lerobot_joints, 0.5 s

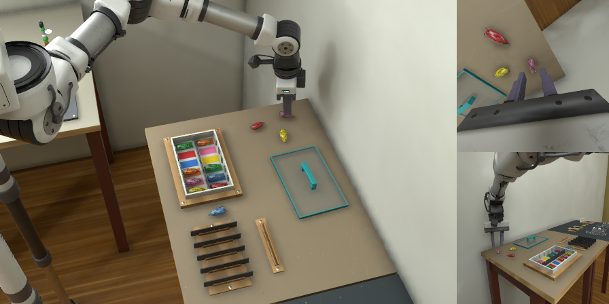R joints -48 95 111 78 83 65 1, 848 119 47, 11 -1 -99, 49 87 4, 30. Torso joints 642. Base. Camera 303 -786 1071, 25 60 -76, 93 -38 0
{"j1.pos": -48.4, "j2.pos": 94.8, "j3.pos": 110.5, "j4.pos": 78.2, "j5.pos": 83.2, "j6.pos": 65.2, "j7.pos": 1.3, "grip.pos": 27, "t1.pos": 642.2, "forward.pos": 0.0, "left.pos": 0.0, "turn_left.pos": 0.0}

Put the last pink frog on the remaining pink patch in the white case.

{"j1.pos": -47.5, "j2.pos": 92.3, "j3.pos": 112.1, "j4.pos": 76.4, "j5.pos": 84.8, "j6.pos": 62.9, "j7.pos": 1.0, "grip.pos": 27, "t1.pos": 642.2, "forward.pos": -0.1, "left.pos": 0.1, "turn_left.pos": 0.0}
